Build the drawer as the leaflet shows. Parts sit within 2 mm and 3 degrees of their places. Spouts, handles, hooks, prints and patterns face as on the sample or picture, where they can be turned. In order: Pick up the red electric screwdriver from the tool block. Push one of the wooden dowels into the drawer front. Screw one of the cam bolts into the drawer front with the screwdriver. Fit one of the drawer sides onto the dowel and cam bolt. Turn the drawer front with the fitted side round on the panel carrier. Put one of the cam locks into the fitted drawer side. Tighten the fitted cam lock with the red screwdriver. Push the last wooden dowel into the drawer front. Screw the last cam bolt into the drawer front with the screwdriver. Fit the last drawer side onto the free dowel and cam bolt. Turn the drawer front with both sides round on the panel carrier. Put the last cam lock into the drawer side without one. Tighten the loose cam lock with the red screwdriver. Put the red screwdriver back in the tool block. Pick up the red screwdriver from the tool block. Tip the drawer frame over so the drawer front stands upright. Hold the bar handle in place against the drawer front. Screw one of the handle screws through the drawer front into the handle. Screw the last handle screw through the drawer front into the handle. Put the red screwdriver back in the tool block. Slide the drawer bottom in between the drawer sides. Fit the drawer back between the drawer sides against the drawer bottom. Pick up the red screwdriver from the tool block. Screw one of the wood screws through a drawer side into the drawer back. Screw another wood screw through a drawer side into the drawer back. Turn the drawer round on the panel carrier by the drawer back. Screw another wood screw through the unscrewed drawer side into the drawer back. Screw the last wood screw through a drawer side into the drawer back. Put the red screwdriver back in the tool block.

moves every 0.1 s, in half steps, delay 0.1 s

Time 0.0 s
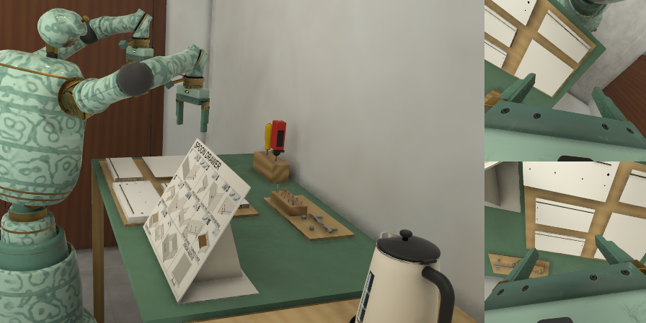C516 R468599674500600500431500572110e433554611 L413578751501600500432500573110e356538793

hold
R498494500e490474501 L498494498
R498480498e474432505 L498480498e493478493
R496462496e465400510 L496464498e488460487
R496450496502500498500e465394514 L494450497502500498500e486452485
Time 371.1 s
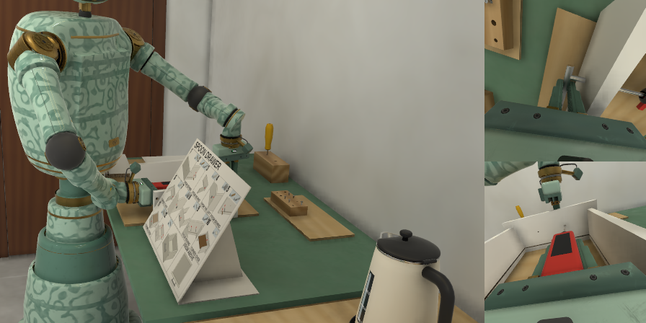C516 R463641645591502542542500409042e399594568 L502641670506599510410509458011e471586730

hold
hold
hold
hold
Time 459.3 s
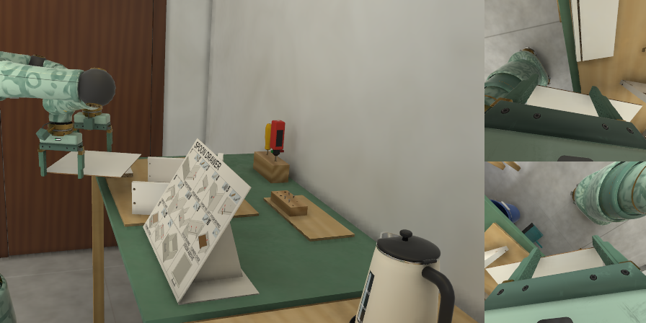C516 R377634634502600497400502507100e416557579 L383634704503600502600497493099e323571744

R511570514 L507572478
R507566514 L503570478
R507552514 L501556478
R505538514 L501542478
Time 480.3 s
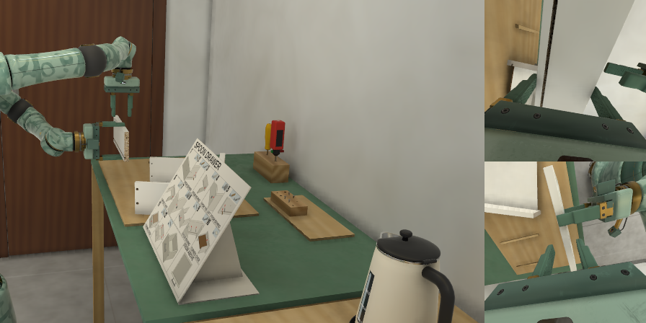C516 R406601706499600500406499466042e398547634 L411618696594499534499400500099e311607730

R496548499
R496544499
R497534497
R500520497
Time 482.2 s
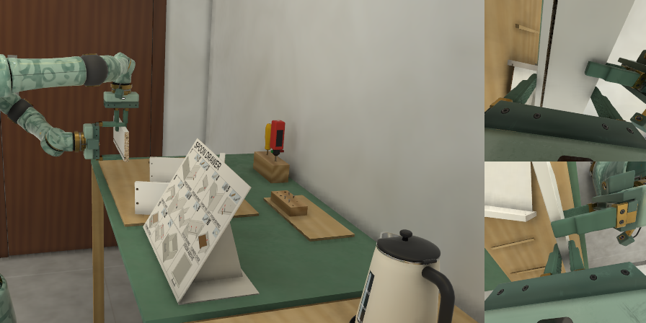C516 R405613706499600500406499466014e399553633 L411618696594500534500400500099e311607730

hold
hold
hold
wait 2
L481500492
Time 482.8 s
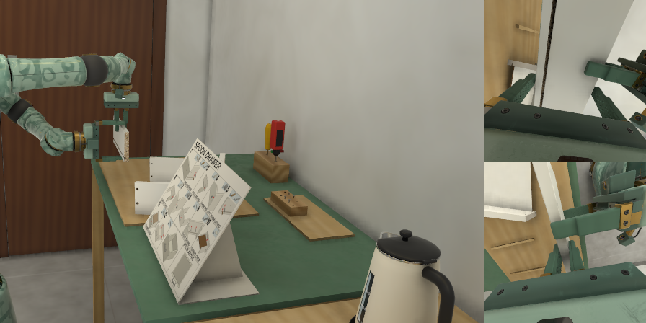C516 R405613706499600500406499466014e399553633 L411618696594500534500400500109e311607730

L459500484
L440498478e469516506
L435498477e468516504
L446500481e472516500
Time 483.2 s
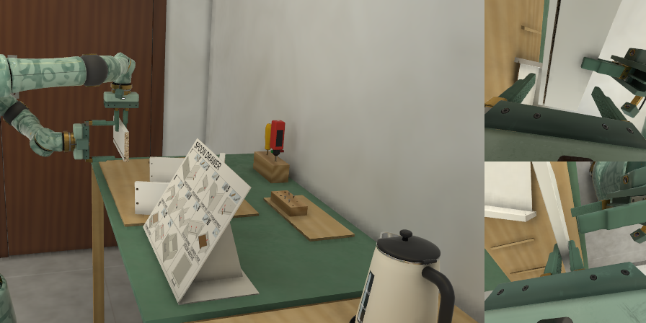C516 R405613706499600500406499466014e399553633 L400618692594500534500400500109e305610731

L459500484e478514498
L479498491
L493498496
L498498499
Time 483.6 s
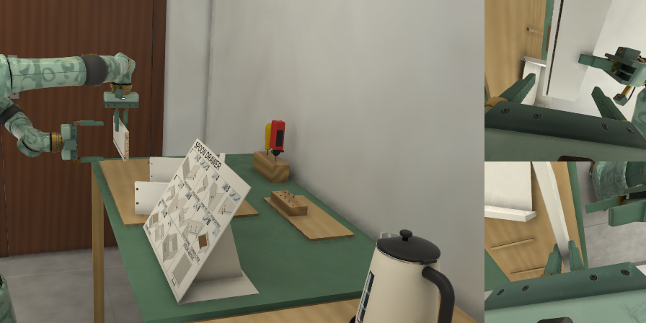C516 R405613706499600500406499466014e399553633 L394618690594500534500400500109e302612731

hold
R498494499
R505484497500494500500
R511470493500486500500
R519458490500476500500
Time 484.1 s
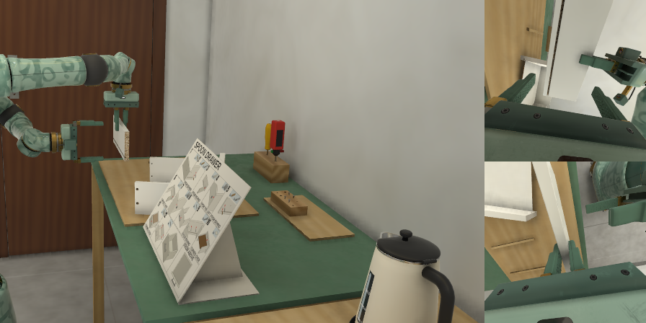C516 R406611705499600500407499464014e399552633 L394618690594500534500400500109e302612731

R523446488500470500500
R524442486500468500500
R524440486500464500500
R524442486500464500500
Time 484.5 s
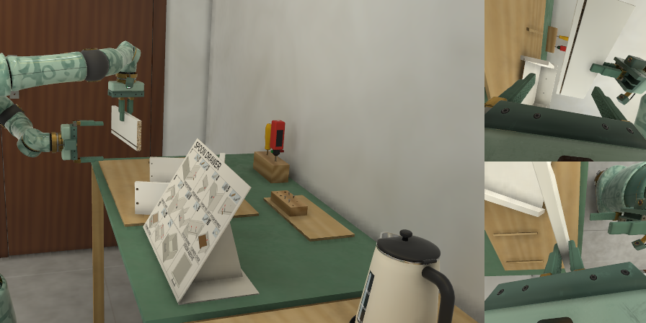C516 R410601703499600500416499446014e400548631 L394618690594500534500400500109e302612731

R524444486500462500500
R522448487500462500500
R522452487500464497500
R519456487500464497500
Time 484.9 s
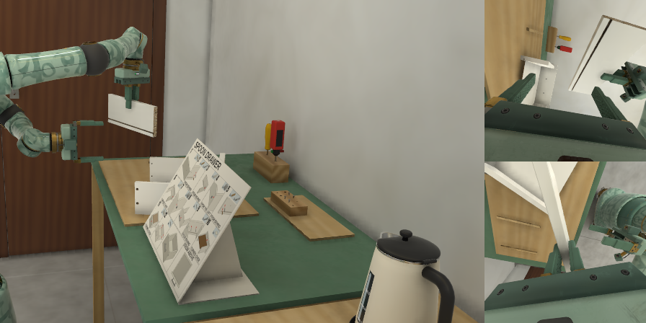C516 R416590700499600500435499424014e400544630 L394618690594500534500400500109e302612731

R517460488500462500500
R517464488500462500500
R515466489500464500500
R513470487500464500500
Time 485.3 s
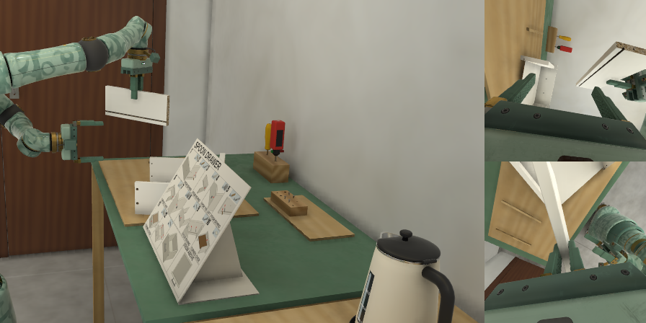C516 R421581697500600500462499408014e400541630 L394618690594500534500400500109e302612731

R512474489500462500500
R512478489500462500500
R509482489498464499500
R509486489498464499500
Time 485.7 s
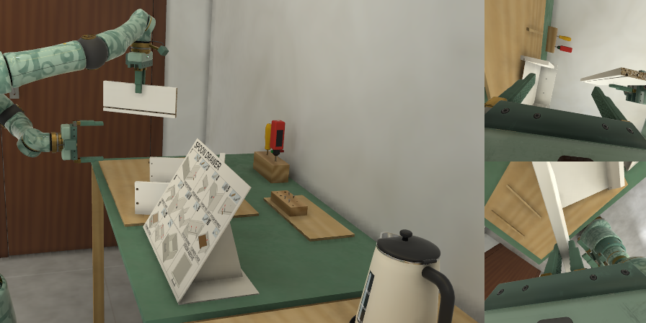C516 R423576695500600499486499401014e400540630 L394618690594500534500400500109e302612731

R506488490500464500500
R505492491500464500500
R505498491500464500500
R503502490500462500500
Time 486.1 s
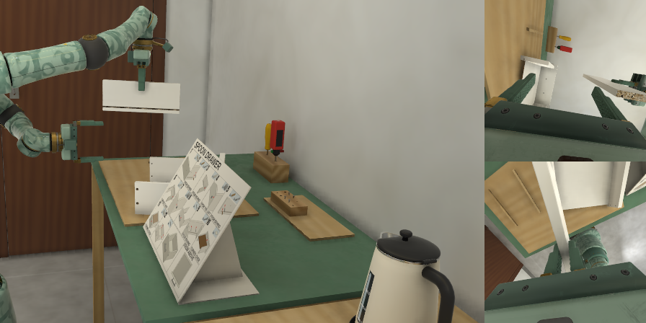C516 R425574693501600499517499401014e401541629 L394618690594500534500400500109e302612731

R502506488500462500500
R501510490500462500500
R499514492500464500500
R499516492500464500500
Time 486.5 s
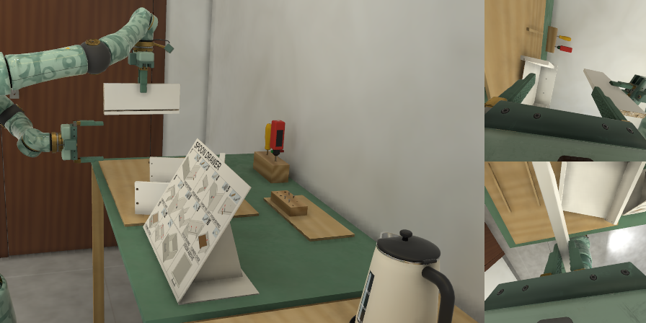C516 R426576691501600499541499409014e402544627 L394618690594500534500400500109e302612731

R498520490500464500500e512520486
R496526492500462500500e511522483
R495530491500462500500
R494534492500464500500
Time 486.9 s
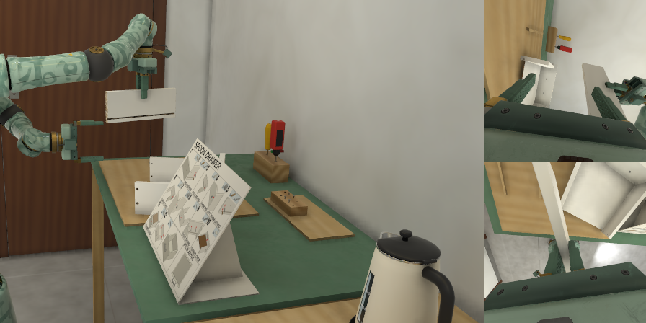C516 R425582689502600499568498426014e406550623 L394618690594500534500400500109e302612731

R494538492500464500500
R492542491500462500500
R491546492500462500500
R491552492499464502500
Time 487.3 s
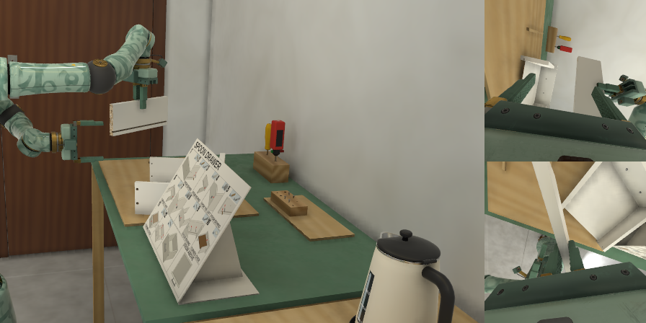C516 R424589688502600500584498445014e407557621 L394618690594500534500400500109e302612731

R489556491499464502500
R488560493500464500500
R488560493500464500500
R488556493500468500500
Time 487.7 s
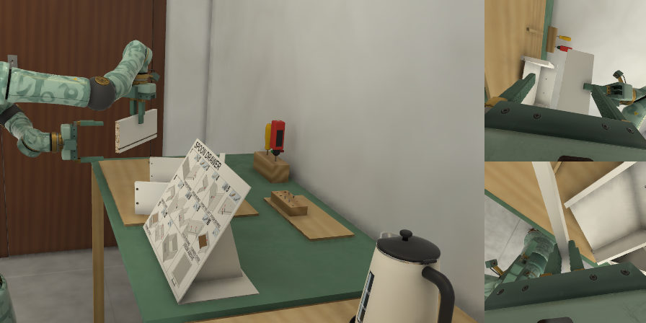C516 R422604686502600500596498473014e407571618 L394618690594500534500400500109e302612731

R490550494500474500500
R491538495500480500500
R493526496500486500500
R497512497500492500500
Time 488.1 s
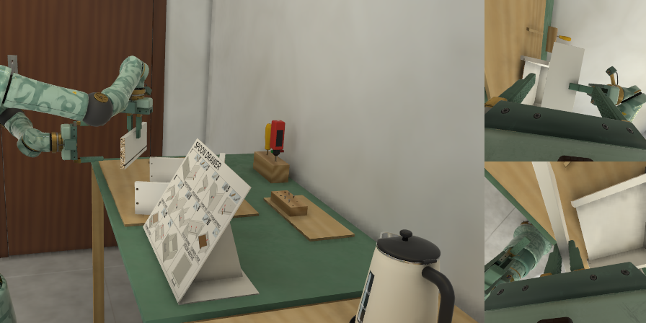C516 R421613685502600500600498490014e405578617 L394618690594500534500400500109e302612731

R498502499
hold
hold
hold
R502512486
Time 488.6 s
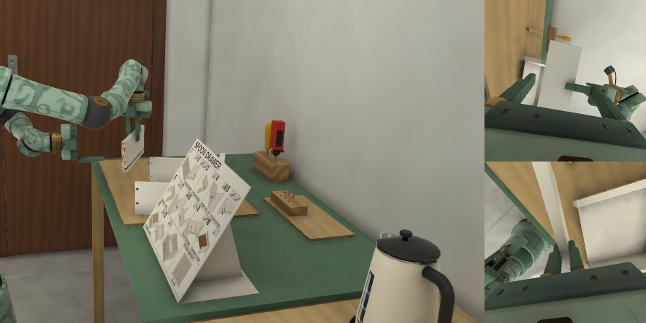C516 R420615685502600500600498494014e405580617 L394618690594500534500400500109e302612731

R505528473e498532475
R508546460e498544462
R507554451
R508564444
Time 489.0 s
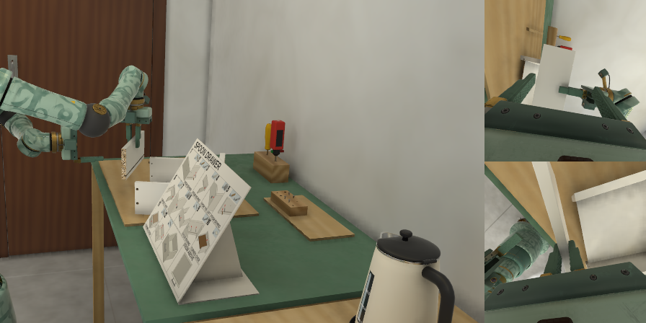C516 R422623679502600500600498494014e405588609 L394618690594500534500400500109e302612731

R512564442
R514556449498502499500
R518544460
R525522479
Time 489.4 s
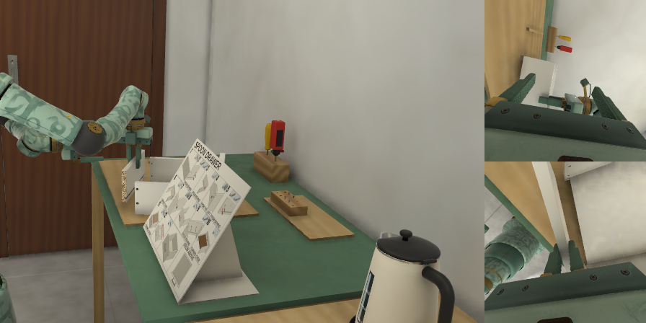C516 R424636668502600500600497493014e403596599 L394618690594500534500400500109e302612731

R529508493
R520498504
R509496511
R505496509500498500500
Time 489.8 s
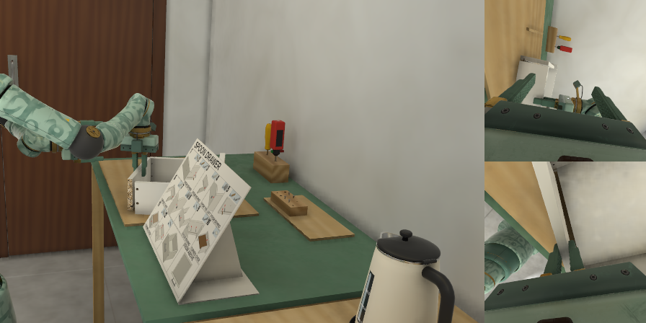C516 R430638667502600500600498493014e403596600 L394618690594500534500400500109e302612731

R506498502500494500500
R506498499500494500500
R504498498500494500500
hold
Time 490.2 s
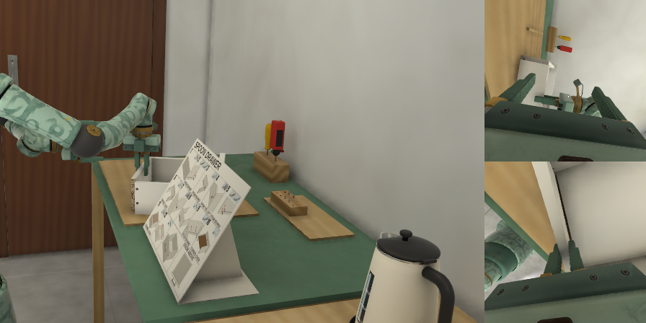C516 R431638667502600500600498496014e403595601 L394618690594500534500400500109e302612731

hold
hold
R503498500
R503502500
R501504498500498497500
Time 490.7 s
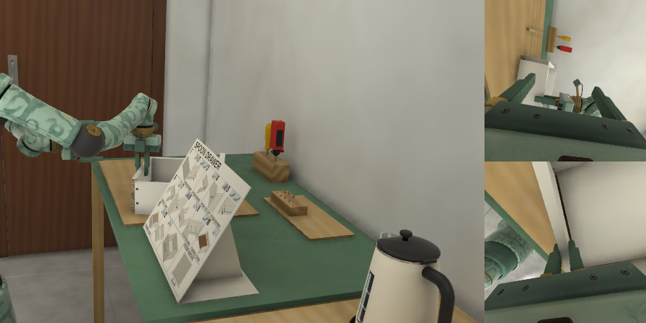C516 R431638667501600500600499497014e403595601 L394618690594500534500400500109e302612731

R501504498
R498504499
R498504499
R498504499
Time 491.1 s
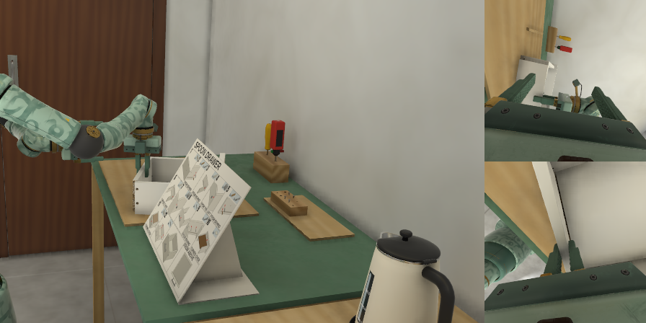C516 R431640667502600500600498498014e403596600 L394618690594500534500400500109e302612731

R500504500
R500506500
R500498500
hold
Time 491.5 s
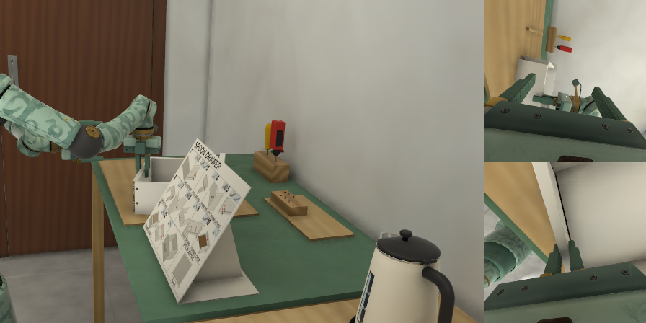C516 R431640667502600500600498498014e403596600 L394618690594500534500400500109e302612731

hold
R498498499
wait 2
R500500497
R500504497497502500500
R503504497
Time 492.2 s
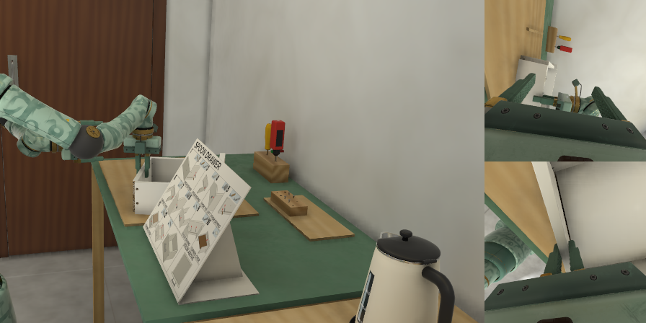C516 R431640667502600500600498498014e403596600 L394618690594500534500400500109e302612731

R508504496497504500500
R511504496
R513504497
R513504497497498497500
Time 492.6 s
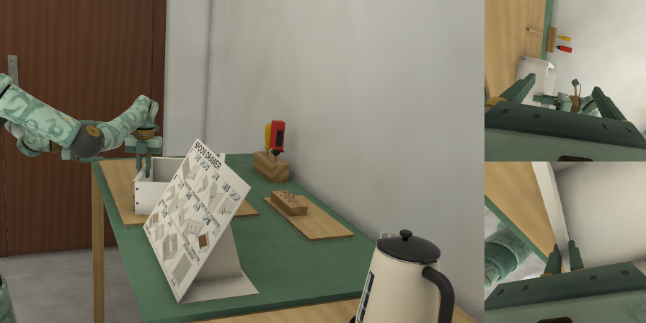C516 R432640667501600500600499496014e403596601 L394618690594500534500400500109e302612731

R514504496
R515504497497498497500
R515502497
R510500498498500496500
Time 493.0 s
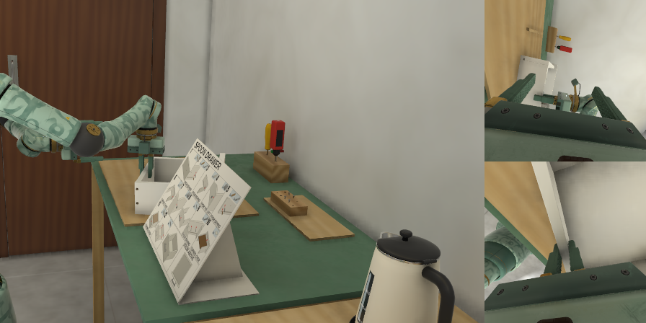C516 R434640667500600500600500498014e403595602 L394618690594500534500400500109e302612731

hold
R504498498
R501498498
hold
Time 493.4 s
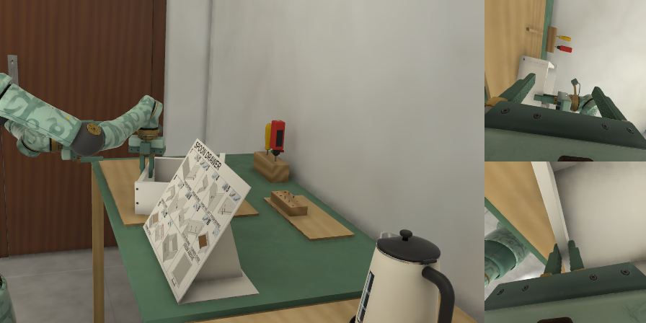C516 R434640667500600500600500498014e403595602 L394618690594500534500400500109e302612731

hold
R501500498498500499526
R500500497500500500500
R498500499
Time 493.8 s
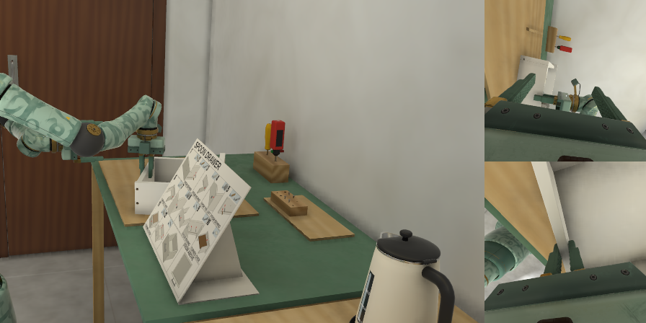C516 R434640667501600500600499498035e403595602 L394618690594500534500400500109e303612731

hold
hold
hold
hold
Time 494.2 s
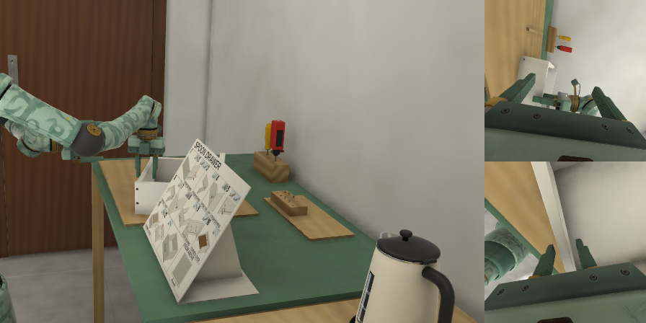C516 R434640667501600500600499498040e403595602 L394618690594500534500400500109e302612731

R500484500
R500470500
R500460500
R500458500
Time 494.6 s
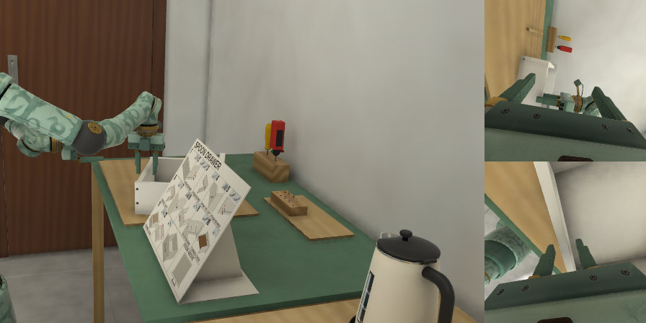C516 R434636667501600500600499498040e404594602 L394618690594500534500400500109e302612731

R498462499
R498472499
R500484500
hold
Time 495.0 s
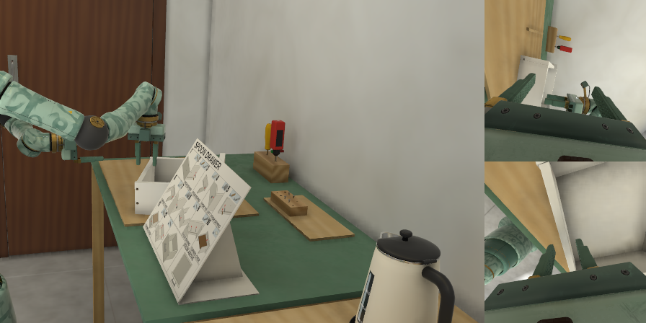C516 R434629667501600500600499498040e406590601 L394618690594500534500400500109e302612731

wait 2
R498500499
hold
L500498500
L503496500503504500500
L508494499507508498500
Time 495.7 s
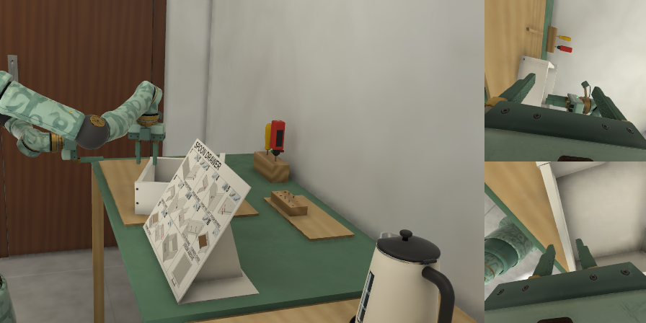C516 R434629667501600500600499498040e406589601 L394618690594500534500400500109e302612731

L514492499511510499500e501488514
L518488500514514499500e500486516
L521484500518518497500e501478524
L523484498523522498500e503472528
